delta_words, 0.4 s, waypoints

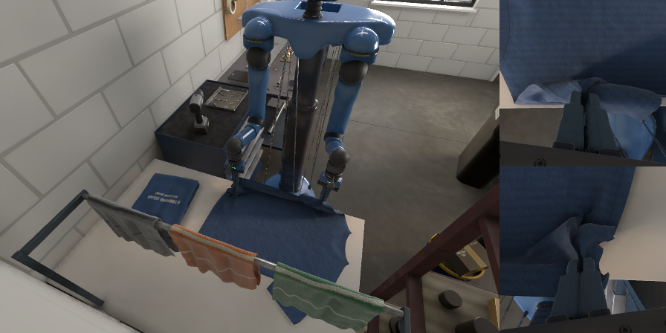R -93 1002 826, -2 99 -12, -99 0 15, 5. L 328 947 669, -14 96 -22, -85 0 52, 7. Base. Camera 1902, -1 74 68, 100 2 0

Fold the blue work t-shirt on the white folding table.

R left 11 down 5 near 24 tipaway 7 ccw 1 tipright 1 close 3 L left 22 down 13 near 59 tipaway 8 tipright 5 open 1 B500500500
